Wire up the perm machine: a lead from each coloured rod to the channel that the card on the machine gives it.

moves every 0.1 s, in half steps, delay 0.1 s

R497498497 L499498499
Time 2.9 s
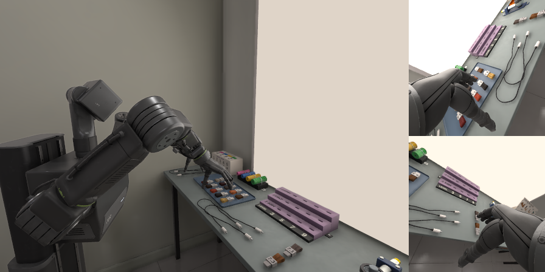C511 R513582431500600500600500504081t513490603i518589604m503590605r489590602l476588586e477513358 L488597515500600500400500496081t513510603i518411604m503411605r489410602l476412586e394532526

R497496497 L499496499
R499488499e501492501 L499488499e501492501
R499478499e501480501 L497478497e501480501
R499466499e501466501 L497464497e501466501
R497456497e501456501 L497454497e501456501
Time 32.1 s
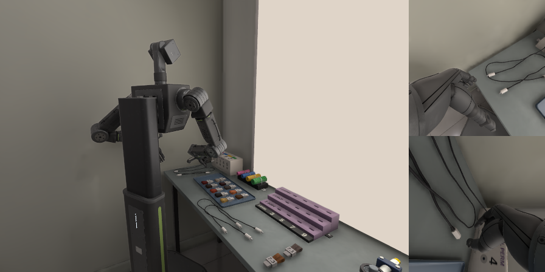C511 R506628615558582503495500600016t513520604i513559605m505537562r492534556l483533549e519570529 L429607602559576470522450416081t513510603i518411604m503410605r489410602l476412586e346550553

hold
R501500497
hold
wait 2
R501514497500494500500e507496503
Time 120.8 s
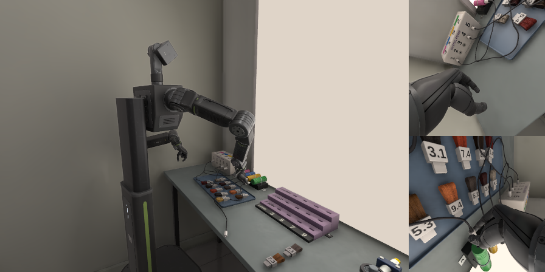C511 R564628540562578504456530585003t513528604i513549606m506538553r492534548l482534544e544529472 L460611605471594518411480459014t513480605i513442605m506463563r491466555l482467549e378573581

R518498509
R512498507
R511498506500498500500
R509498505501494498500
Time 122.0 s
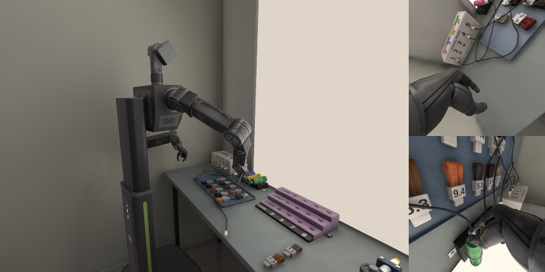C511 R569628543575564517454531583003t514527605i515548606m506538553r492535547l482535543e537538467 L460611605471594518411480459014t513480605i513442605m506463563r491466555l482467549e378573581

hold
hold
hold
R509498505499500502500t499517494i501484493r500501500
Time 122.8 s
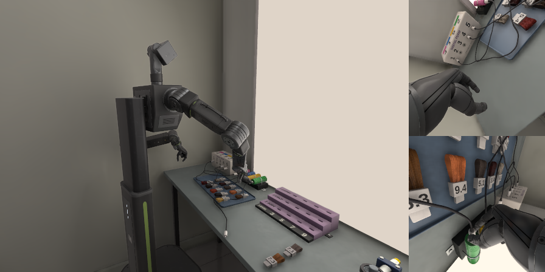C511 R570628543577562519454531583003t514528605i514548605m506538553r492536547l482535543e535540466 L460611605471594518411480459014t513480605i513442605m506463563r491466555l482467549e378573581

hold
R498498499500502500500t499518493i502482492
R491498498500504500500t499517494i502483493
R491498498t499516494i501484493
Rt500515495i500485494
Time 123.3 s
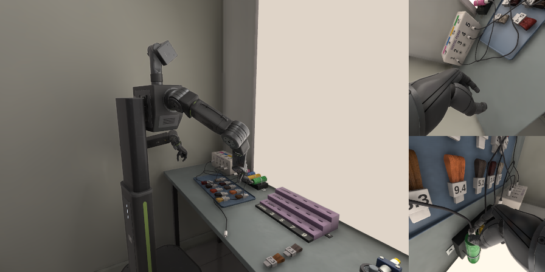C511 R570628543577562518455531584003t513528605i516548605m506538553r492536547l482535543e536539466 L460611605471594518411480459014t513480605i513442605m506463563r491466555l482467549e378573581

hold
Ri503486494
hold
Rt502514495
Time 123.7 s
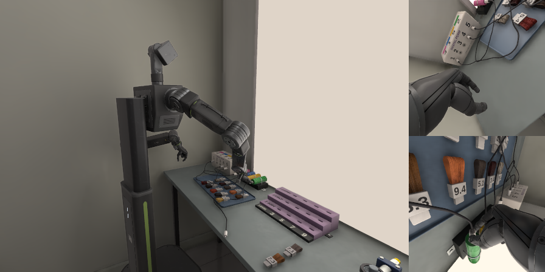C511 R570628543577562517456531584003t512528604i514548605m506538553r492536547l482535543e535540466 L460611605471594518411480459014t513480605i513442605m506463563r491466555l482467549e378573581

Rt501507498i500493498
R497498500t499500500i499500500
Rt500499500i499501500
Rt500499500i500501500
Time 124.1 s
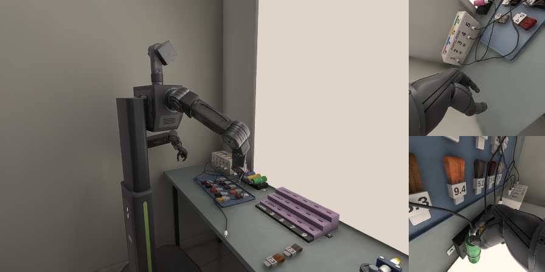C511 R570628543577562517456531584005t512526605i514550606m506538553r492536547l482535543e535539466 L460611605471594518411480459014t513480605i513442605m506463563r491466555l482467549e378573581

R497496500t500498500i499502500
R494496501t500498500i499503500
R484486497501502498500t500496500i499505500m500500501r500500501l500500501
R470474496503504497500t501495500i500507500m500498503l500500502
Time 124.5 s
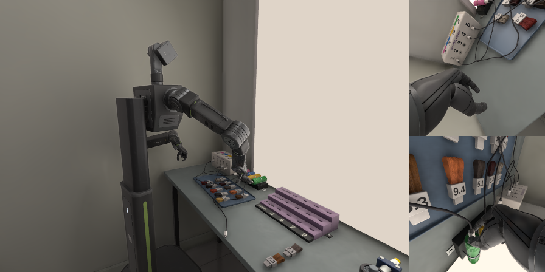C511 R570627543577562517456531584008t512524605i513552606m506538553r492536547l482535543e535539466 L460611605471594518411480459014t513480605i513442605m506463563r491466555l482467549e378573581

R452462487506516492500m500498504r500498505l500499503e487490469
R436454474513534487500m500499506r500499503l501498505e474498459
R425452456517552485500m500500505l500499503
R422454437519566489500m500501505r500498503l500500503
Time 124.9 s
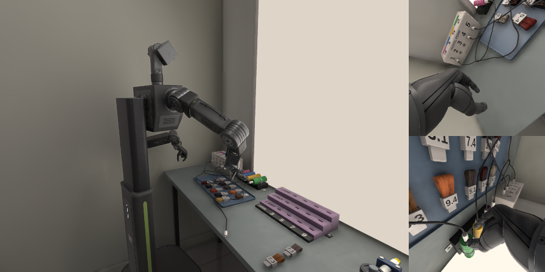C511 R562621540581558511467529590015t513520605i513558606m506536558r492535551l482533547e533538461 L460611605471594518411480459014t513480605i513442605m506463563r491466555l482467549e378573581

R424462422518572494500r500498503l500500501
R429470412518574499500l500500501
R435480405517574501500r500501502l501499502
R439486400516576503500
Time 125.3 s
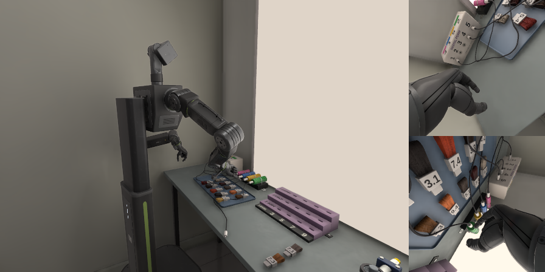C511 R549615526581556483507519598016t513520605i513559606m506537562r492533554l482533549e527539454 L460611605471594518411480459014t513480605i513442605m506463563r491466555l482467549e378573581

R445490399516572503500
R450496406516566503500e440516462
R456500414514560501500e401526444
R459504411513560500500e365532435
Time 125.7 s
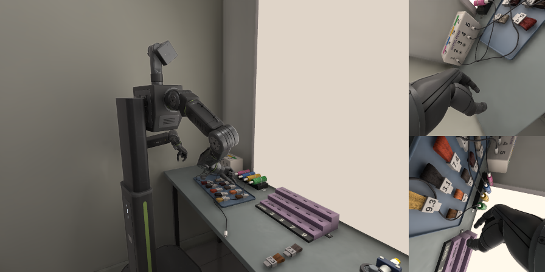C511 R540614509568561459545510589016t513520605i513559606m506537562r492534555l483532550e521540449 L460611605471594518411480459014t513480605i513442605m506463563r491466555l482467549e378573581

R460504399514564498500e351526437
R460506386515568497500e346514446
R461510379517570495500e353504456
R464516376517572495500e353498469
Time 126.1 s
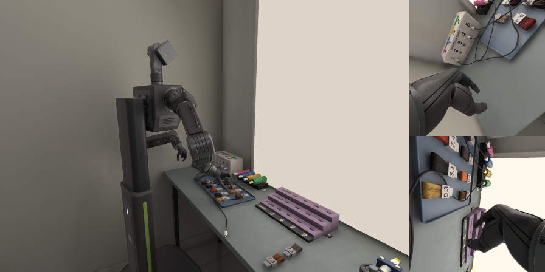C511 R533615492549566443574503567016t513520605i513559606m506537562r492534555l483532550e499544438 L460611605471594518411480459014t513480605i513442605m506463563r491466555l482467549e378572581

R465522374517572495500e352498484
R466526373517572495500e346500500
R469532375517570498500e349504515
R472536378518566499500e364508529
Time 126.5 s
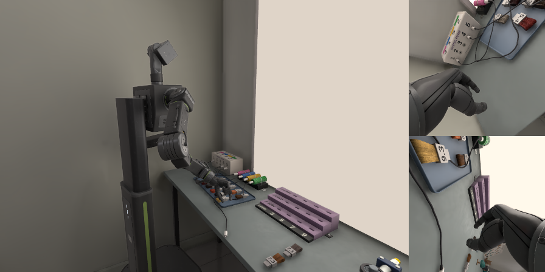C511 R527619471524572435595496531016t513520605i513559606m506537562r492534555l483532550e474544434 L460611605471594518411480459014t513480605i513442605m506463563r491466555l482467549e378572581

R479540388519558502500e403506528
R487540405519548505500
R494536428518534507500
R498528452512520507500
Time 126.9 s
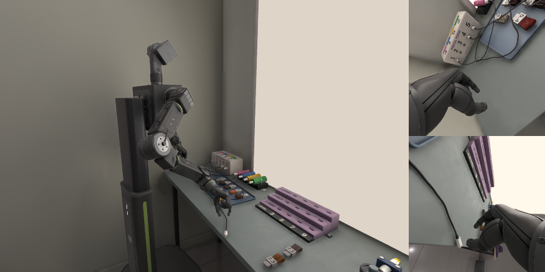C511 R523625452502579439600497498016t513520605i513559606m506537562r492534555l483532550e456544438 L459611605471594518411481459014t513480605i513442605m506463563r491466555l482467549e378572581

R500518472508510506500
hold
hold
hold
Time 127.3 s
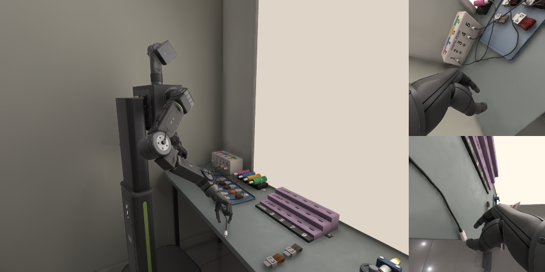C511 R522629447495582443600500492016t513520605i513559606m506537562r492534555l483532550e456543437 L460611605471594518411480459014t513480605i513442605m506463563r491466555l482467549e378572581

hold
hold
hold
R502502504
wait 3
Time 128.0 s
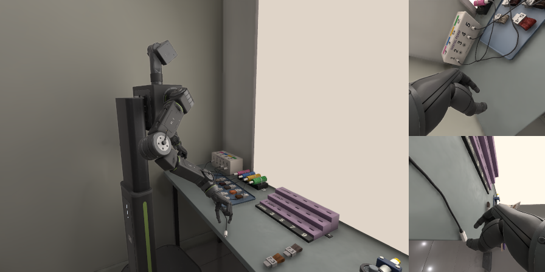C511 R523629447495582443600500492016t513520605i513559606m506537562r492534555l483532550e457544438 L460611605471594518411480459014t513480605i513442605m506463563r491466555l482467549e378572581

R503506493500504500500t500503500i499498500
R505514484501510498500t500505499i500494499l500500499
R506528479501514498500t500502500i500498500l500501500
R506538479500514500500
R504540485500510500500
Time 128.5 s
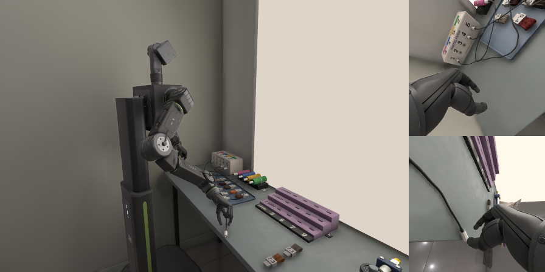C511 R523631445493582443599500487010t513523604i513555605m506537562r492534555l482533550e457546439 L460611605471594518411480459014t513480605i513442605m506463563r491466555l482467549e378572581

R502538491t500502500i500497500
R500528497t500505500i500494500
R500518500t500505500i500494500
Rt500505500i500494500
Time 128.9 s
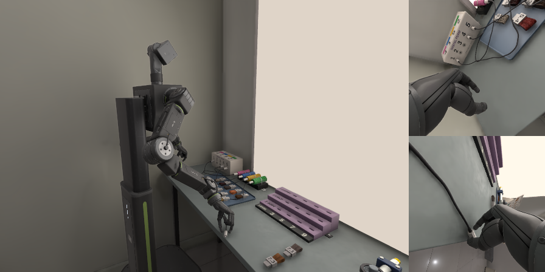C511 R524638443491582444599500483009t513524605i513554606m506537562r492534555l482533550e458550442 L460611605471594518411480459014t513480605i513442605m506463563r491466555l482467549e378572581

R500504500t500505500i501493500
Rt501503499i501496499
Rt501507498i502492497m500500499r500500499l500500499
Rt501512496i502488495m500500497r500500497l500500498
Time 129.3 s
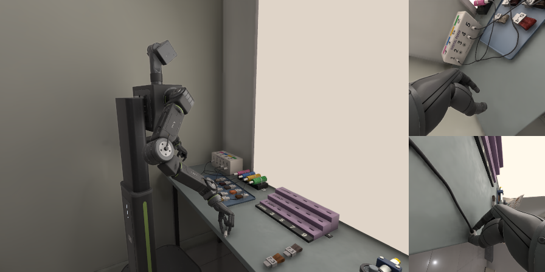C511 R524638443491582444599499483004t512527605i513550607m506537562r492534555l482533550e458551442 L459611605471594518411481459014t513480605i513442605m506463563r491466555l482467549e378572581

Rt501512496i502486495
Rt501512496i502485495m500500497l500500498
Rm500500497r499500498l501500498
Rr499500498
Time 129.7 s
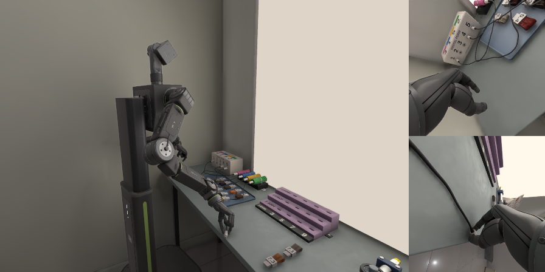C511 R524639443491582444599499483003t512528604i513550606m506537559r492534553l482533548e458551442 L460611605471594518411480459014t513480605i513442605m506463563r491466555l482467549e378572581

Rm500500497r500500498l500500498
R499498504499498504500t501513496i503484494r500500498l500500498
R502488510500494510500m500500498r500500498
R512472523500486523500m500500498r500500498l500500498e537476470
R523452542501474534500t501510497i502488496m500500498r500501498
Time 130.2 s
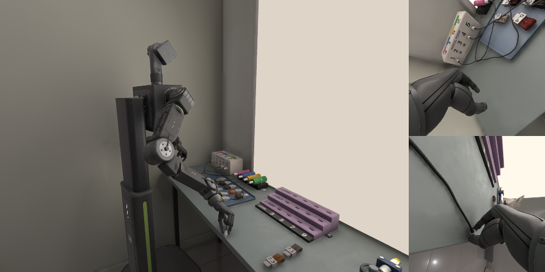C511 R524638444490582443599501484003t512528604i513549606m506537555r492534550l482533545e459550442 L460611605471594518411480459014t513480605i513442605m506463563r491466555l482467549e378572581

R532440562501458544500t501506498i501492497l500501499
R534438579500446548500t501508498i501491497
R537442591501438547500t501510497i501489496r500501500
R536448598502432545500t502512497i502489496r500501499l500501499e618456477
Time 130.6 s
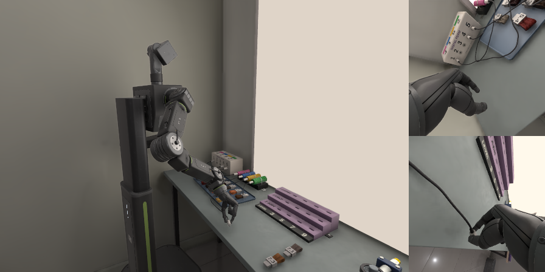C511 R529629452484579441597523504004t512527605i513549606m506537554r492535548l482534544e470543434 L460611605471594518411481459014t513480605i513442605m506463563r491466555l482467549e378572581

R535452600503430541500t502513496i502487495m500501499e622458488
R533456603503428538500t502514496i503486495
R530454606502426532500t502515495
R527450607503424531500
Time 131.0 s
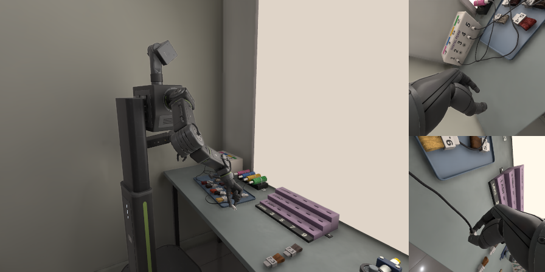C511 R535621468490576436580545541003t513527605i513549606m506538553r492536547l482535543e490537432 L460611605471594518411480459014t513480605i513442605m506463563r491466555l482467549e378572581

R523442606503424528500i501485494
R520434606503426528500
R515424607506426525500
R513414608507428523500
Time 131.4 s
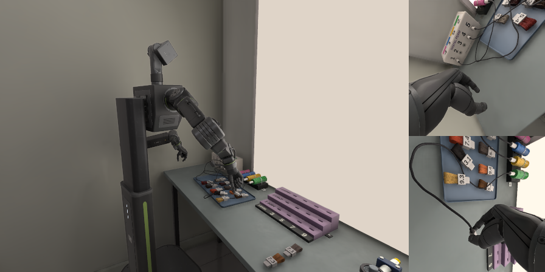C511 R540612486506576435546555569003t512528604i513549606m506538553r492536547l482535543e508531435 L460611605471594518411480459014t513480605i513442605m506463563r491466555l482467549e378573581

R512404607509430520500
R513396605513434516500e565464534
R516390605518440512500e561460533
R521386604524446509500e551470533
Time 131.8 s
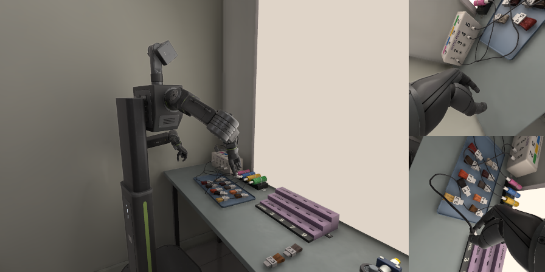C511 R543597504521580445507555583003t512528604i513549606m506538553r492536547l482535543e521525441 L460611605471594518411480459014t513480605i513442605m506463563r491466555l482467549e378573581

R530384603529454505500e542478528
R538382600534460502500e532492528
R543380596538468497500e526502526
R549380593542472493500e520512523
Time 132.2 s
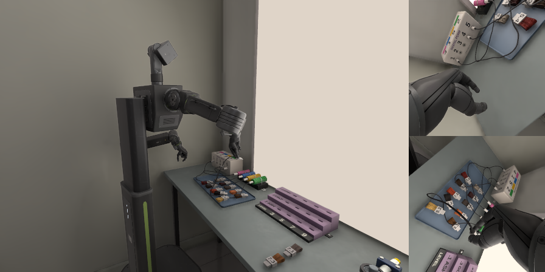C511 R548579522531588465480542588003t513528604i513549606m506538553r492536547l482535543e529521446 L460611605471594518411480459014t513480605i513442605m506463563r491466555l482467549e378573581

R551376587546478488500e518512525
R553374578548482485500e515512523
R551370571547484483500
R548366564546486481500
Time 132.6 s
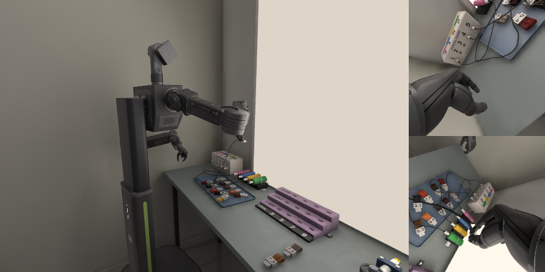C511 R556558538539592492468521592003t513528605i513549606m506538553r492536547l482535543e532523450 L460611605471594518411480459014t513480605i513442605m506463563r491466555l482467549e378572581

R543362565546488481500
R535362569547488483500
R519372579546488493500
R495392596545486505500
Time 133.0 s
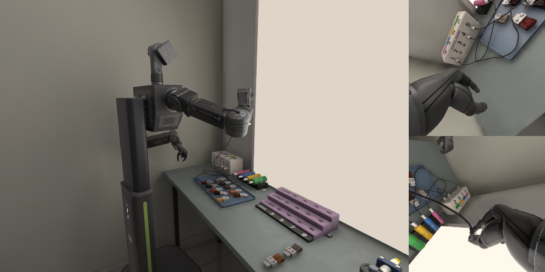C511 R565536550548586520462500593003t513528605i513549606m506538553r492536547l482535543e536526456 L460611605471594518411480459014t513480605i513442605m506463563r491466555l482467549e378572581

R468432613539484518500
R444482621527484530500
R426530618514486534500
R419568607502490532500
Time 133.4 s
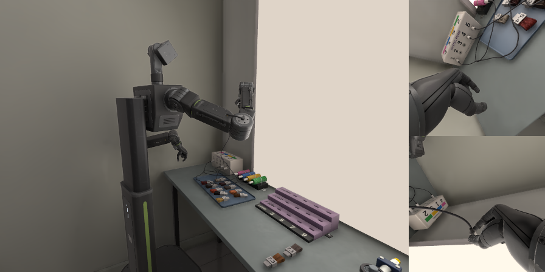C511 R562522568538582542456476586003t513528605i513549606m506538553r492536547l482535543e542533472 L460611605471594518411480459014t513480605i513442605m506463563r491466555l482467549e378572581

R419594594494494526500
R421612583491496521500
R423620577489498514500
R426626574489498507500
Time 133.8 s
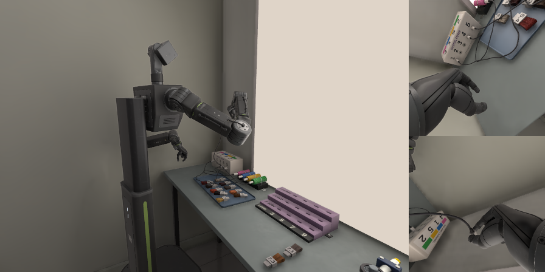C511 R548536585522588543456470585003t513528605i513549606m506538553r492536547l482535543e541542485 L460611605471594518411480459014t513480605i513442605m506463563r491466555l482467549e378572581

R427628572489500501500
R428630571490500497500
R431628570492500494500
R431630570493500489500e442562556
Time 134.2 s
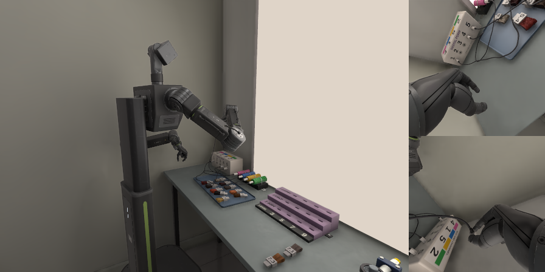C511 R536558598519591537456474586003t513528605i513549606m506538553r492536547l482535543e536552494 L460611605471594518411480459014t513480605i513442605m506463563r491466555l482467549e378572581

R432630571494502485500
R432632571497502482500
R437632572498502480500
R441634571496502479500
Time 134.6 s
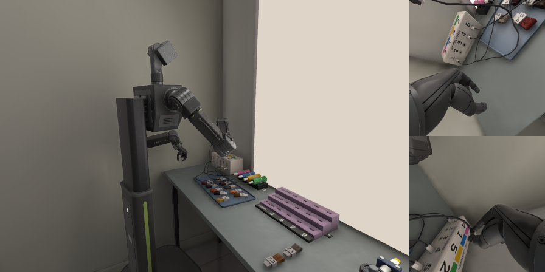C511 R526580610525591533455481587003t513528605i513549606m506538553r492536547l482535543e526562504 L460611606471594518411480459014t513480605i513442605m506463563r491466555l482467549e378572581

R447636570496502476500
R451638568496502476500
R459634564496502476500
R471624556495502478500
